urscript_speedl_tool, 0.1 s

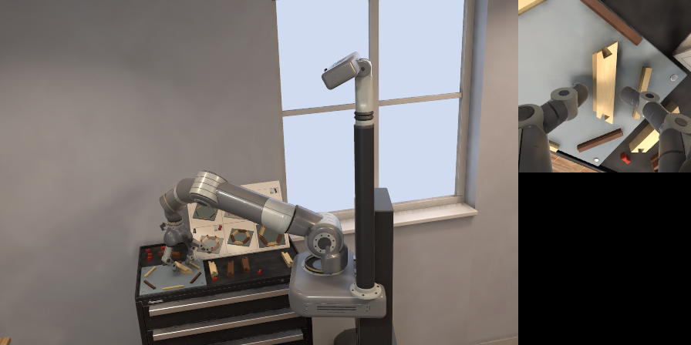R -387 959 1861, -1 100 10, 73 -6 68, 37, tips 0 -32 176, 30 125 157, 0 29 178, -30 124 157. Base. Camera 1007, -2 30 95, 100 7 0

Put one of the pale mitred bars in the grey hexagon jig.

speedl(in_tool([-0.005, 0.005, 0.026, 0.07, -0.18, -0.04]), a=5)
rq_move(192)
set_thumb([0.000, 0.000, 0.000])
set_index([0.000, 0.000, 0.000])
set_middle([0.000, 0.000, 0.000])
set_ring([0.000, 0.000, 0.000])
set_base([0.000, 0.000, 0.00])
